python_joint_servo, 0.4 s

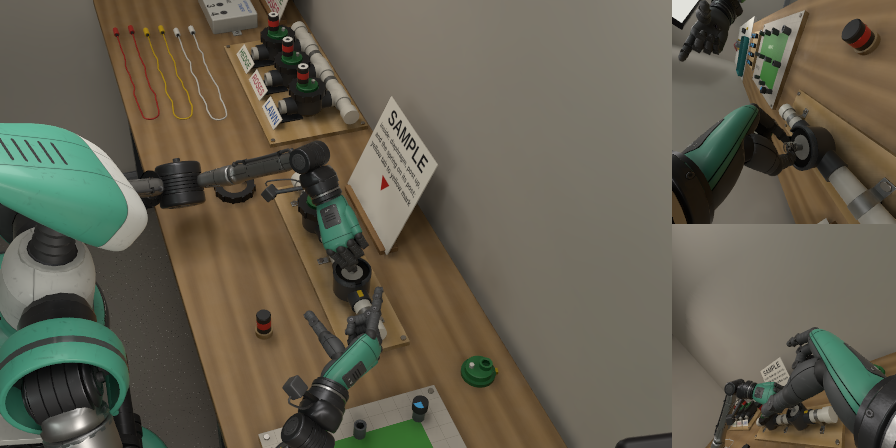R joints 26 35 14 118 -72 45 -150, 533 -197 264, 9 99 7, 94 -10 33, 71, tips 15 -12 123, 15 105 124, 6 43 75, -10 40 66, -21 38 60. L joints 77 24 -39 88 77 -82 -66, 624 35 103, 46 -10 -88, 21 98 0, 7, tips 15 -29 124, 16 -56 125, 7 -45 63, -10 -42 56, -22 -42 51. Torso joints 131. Base. Camera 230 -1069 1317, 22 69 -69, 96 -28 3
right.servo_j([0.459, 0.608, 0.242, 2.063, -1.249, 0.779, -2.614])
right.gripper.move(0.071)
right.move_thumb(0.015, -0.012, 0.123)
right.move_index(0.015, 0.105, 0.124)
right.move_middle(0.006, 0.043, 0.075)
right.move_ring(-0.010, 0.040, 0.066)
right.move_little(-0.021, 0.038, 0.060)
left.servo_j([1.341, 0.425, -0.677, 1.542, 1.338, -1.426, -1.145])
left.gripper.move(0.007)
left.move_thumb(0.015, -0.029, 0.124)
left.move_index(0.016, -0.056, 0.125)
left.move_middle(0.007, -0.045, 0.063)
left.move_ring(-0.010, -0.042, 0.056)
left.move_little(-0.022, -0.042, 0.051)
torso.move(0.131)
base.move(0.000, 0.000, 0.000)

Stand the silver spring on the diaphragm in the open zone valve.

right.move_index(0.016, 0.106, 0.124)
right.move_middle(0.006, 0.044, 0.075)
right.move_ring(-0.009, 0.040, 0.066)
left.servo_j([1.314, 0.430, -0.682, 1.548, 1.329, -1.406, -1.158])
left.gripper.move(0.000)
left.move_thumb(0.016, -0.041, 0.121)
left.move_index(0.018, -0.045, 0.121)
left.move_ring(-0.011, -0.043, 0.056)
left.move_little(-0.021, -0.041, 0.052)
